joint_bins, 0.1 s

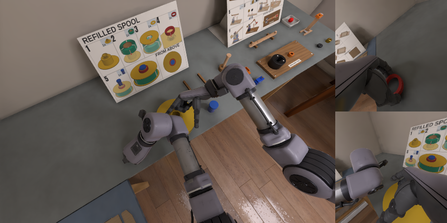R joints 41 -12 68 42 -88 0, 601 26 134, -43 61 -67, 85 53 -7, 71, tips 15 -12 123, 26 104 125, 5 43 74, -11 40 66, -27 38 60. L joints 43 -14 38 -45 -94 108, 607 229 17, 0 -1 -100, 9 -100 1, 52, tips 15 -13 124, 23 -79 125, 5 -81 125, -11 -40 60, -27 -38 54. Torso joints 545. Base. Camera 457 166 646, 35 -20 -92, -52 -86 -1

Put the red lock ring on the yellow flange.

127 127 129 127 128 128 189 128 128 128 128 128 128 128 128 128 128 128 128 128 128 128 128 128 130 128 127 127 98 128 128 128 128 128 128 128 128 128 128 127 127 128 127 127 128 128 128 128
